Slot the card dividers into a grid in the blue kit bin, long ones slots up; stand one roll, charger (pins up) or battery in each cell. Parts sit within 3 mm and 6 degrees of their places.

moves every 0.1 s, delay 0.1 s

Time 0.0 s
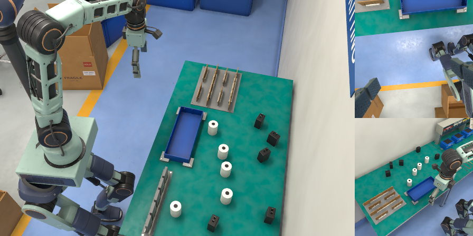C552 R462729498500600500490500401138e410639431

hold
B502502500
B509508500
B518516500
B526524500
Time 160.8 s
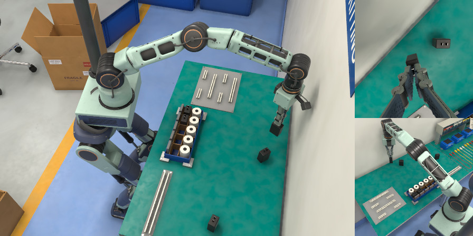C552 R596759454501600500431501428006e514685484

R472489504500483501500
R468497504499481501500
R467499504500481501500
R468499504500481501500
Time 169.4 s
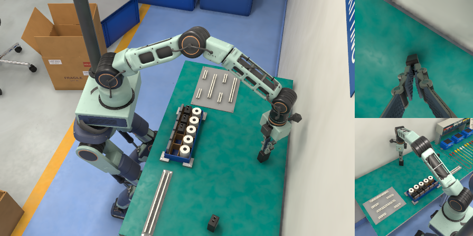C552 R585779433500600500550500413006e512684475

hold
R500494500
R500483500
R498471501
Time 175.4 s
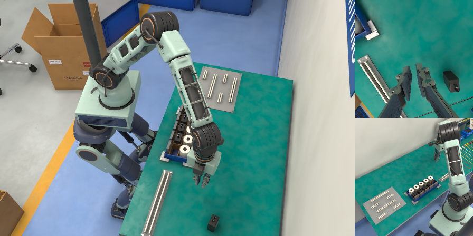C552 R519771390499600500590501456013e485658461

R517503450500505499500
R517502452500505499500
R514502458499504499500
R510501470
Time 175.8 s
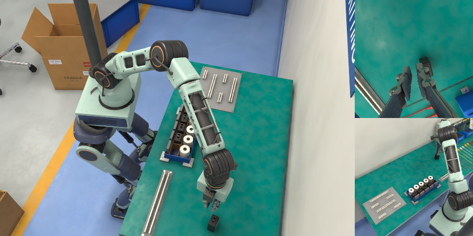C552 R527772369500600501587501450013e491672445

R507500481
R503500492
hold
hold
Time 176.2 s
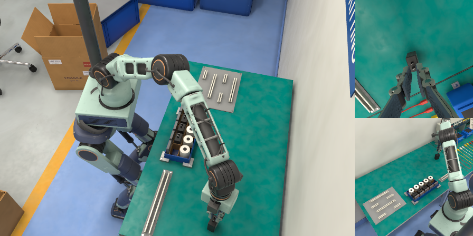C552 R529773362500600500586500449013e492679438

hold
R500507501500502500509
R501514502500503500500
R501518502e507507502
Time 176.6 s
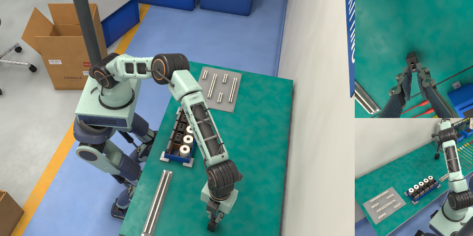C552 R529774363500600500585500448017e493679438

R500516501500501500500e507507502
R499510501e503503500
R500503500
hold
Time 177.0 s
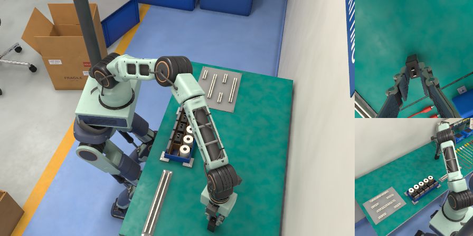C552 R529780363500600500584500447022e495681439

hold
R500500500500500500478
hold
hold
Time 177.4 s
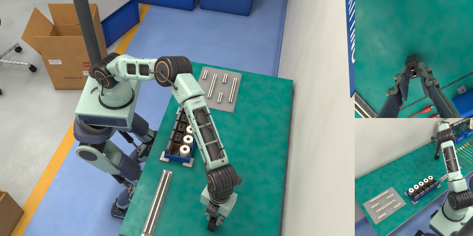C552 R529780363500600500584500447022e495681438

hold
hold
hold
R500498500
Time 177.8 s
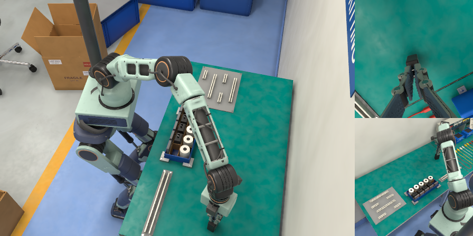C552 R529780363500600500584500446006e495681439

R500488500
R500475500
R500463500
R500456500
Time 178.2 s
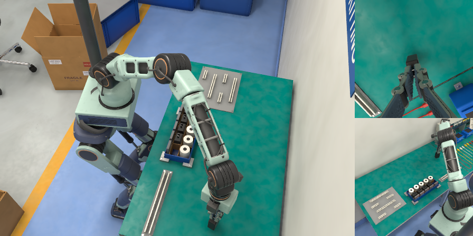C552 R529773363501600500584500446006e494679439

R499451502
R496452507500499501500
R490464522500497500500
R484479538500496500500e487465536
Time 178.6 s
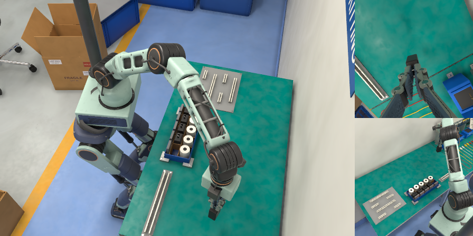C552 R528753365500600499585500447006e490672442

R480491547500495500500e485465541
R479497549501495501500e480467538
R478500549501496501500e476470535
R478500549501496501500
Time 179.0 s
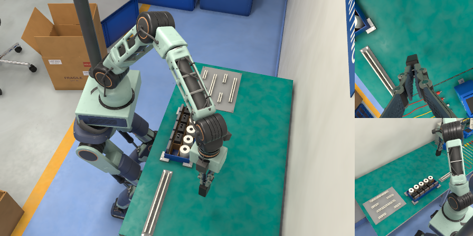C552 R519749386501600499589499453006e482656459

R478499549501495501500
R478499550501495501500
R478499549501495501500
R478499549501495501500
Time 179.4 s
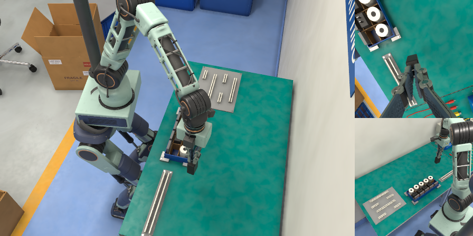C552 R509749407501600499592499460006e467645473

R478499549501495501500
R479500549501496500500
R479503549501496500500
R480510545501495501500
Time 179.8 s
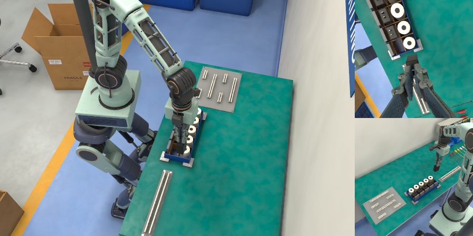C552 R500750428501600499594499466006e446638481

R486526531501495501500
R494540515501496501500
R498538504
R499525500500499500500
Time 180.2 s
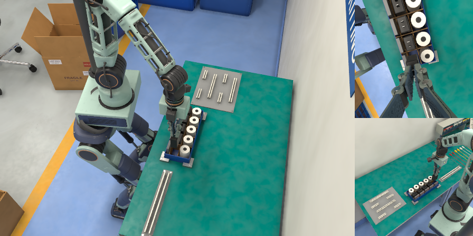C552 R495762439499600500596501473006e440638482

R499511500
hold
hold
hold
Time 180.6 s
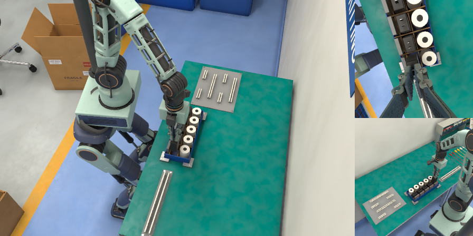C552 R495767439500600500596500473006e445638482

R501507499
R501515499
R501522499
R500524500
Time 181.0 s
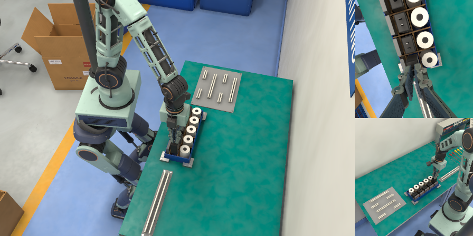C552 R495770439500600500596500473006e449639481

R500521500
R500514500
R500507500
hold
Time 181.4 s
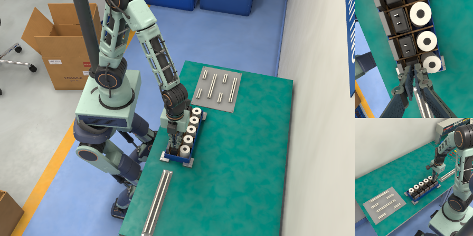C552 R495779439500600500596500473006e458641480

hold
R500500500500500500510
R500500500500500500507
hold
hold
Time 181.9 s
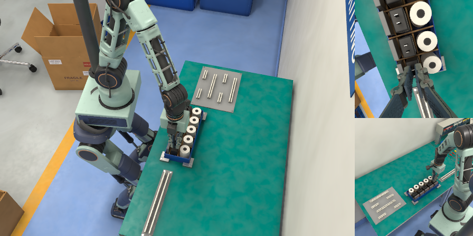C552 R495779439500600500596500473013e458641479

R500497500
R500480500
R500466500
R499474500
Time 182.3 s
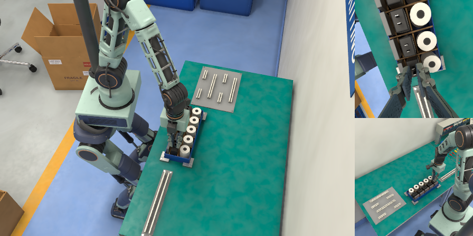C552 R495776439500600500596500473013e455640480

hold
hold
R500500500
R500498500500500500540
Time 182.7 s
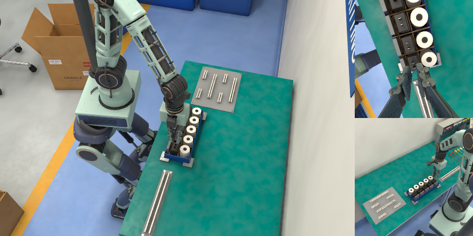C552 R495769439500600500596500473013e448639481

R501493500500500500540
R501486502500500500540
R504474505500500500540
R508465509500500500540
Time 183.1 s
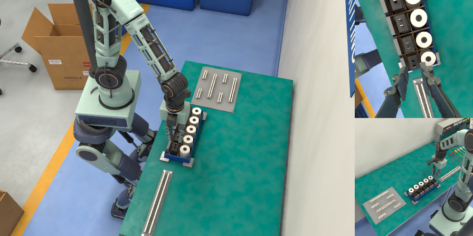C552 R495766439500600500596500473033e445638482

R513460513500500500540
R515460516500500500540
R516462517500500500540
R516465517501500501540
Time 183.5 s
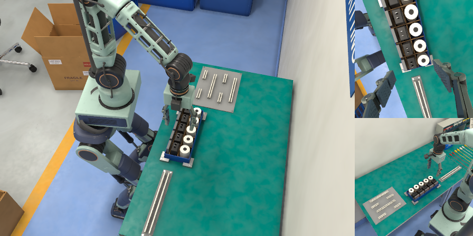C552 R500750444501600499596499473090e433638483

R513473513501500501534
R508483508
R503492504
hold
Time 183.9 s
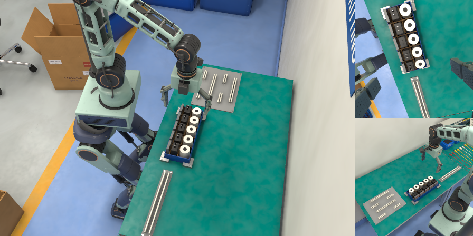C552 R505738450500600499596500473138e430638484

hold
hold
hold
hold
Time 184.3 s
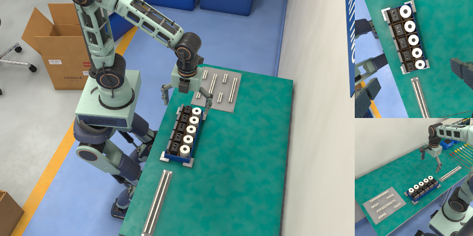C552 R505737450500600500596500473138e430638484

hold
hold
hold
hold
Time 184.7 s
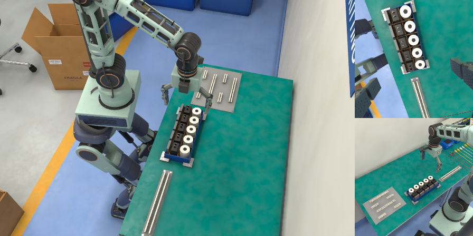C552 R505737450500600500596500473138e430638484

hold
hold
hold
hold
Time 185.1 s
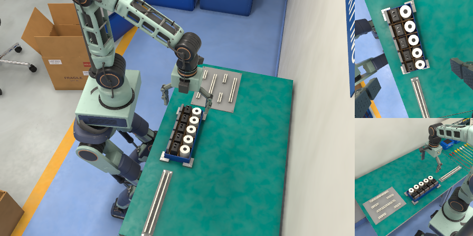C552 R505737450500600500596500473138e430638484

done
